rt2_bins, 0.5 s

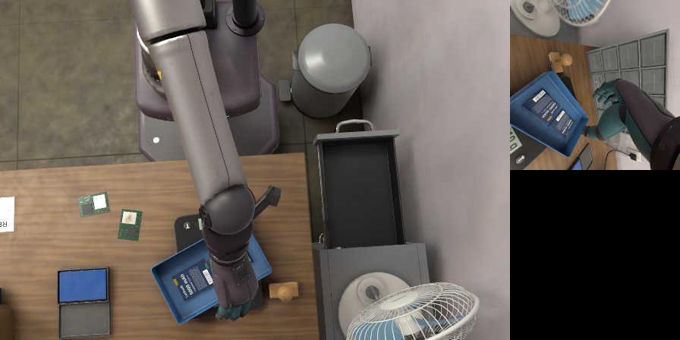R 509 80 442, 16 -47 -87, 86 50 -11, 61, tips 15 10 125, 21 86 126, 4 85 126, -13 86 122, -28 88 109. Camera 422 145 1250, -14 1 -99, 6 100 0

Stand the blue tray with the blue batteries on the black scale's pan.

0 118 126 144 134 121 139 0 128 123 127 128 133 128 128 135 128 128 137 128 128 135 124
